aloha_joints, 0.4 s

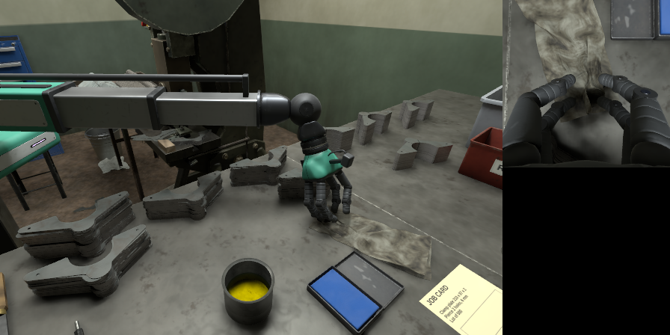R joints -5 202 202 -22 -71 141, 1016 -9 791, 35 -32 -88, -68 -73 0, 30, tips 18 -21 147, 18 24 146, -18 24 146, -18 -24 147. Torso joints 678. Camera 899 -538 1220, -12 85 -52, 99 14 -1
[-0.079, 0.202, 0.202, -0.378, -1.246, 2.464, 0.23, 0.018, -0.021, 0.147, 0.018, 0.024, 0.146, -0.018, 0.024, 0.146, -0.018, -0.024, 0.147, 0.678]

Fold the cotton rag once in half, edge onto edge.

[-0.079, 0.202, 0.202, -0.378, -1.246, 2.464, 0.12, 0.018, -0.012, 0.147, 0.018, 0.018, 0.146, -0.018, 0.016, 0.146, -0.018, -0.016, 0.147, 0.678]
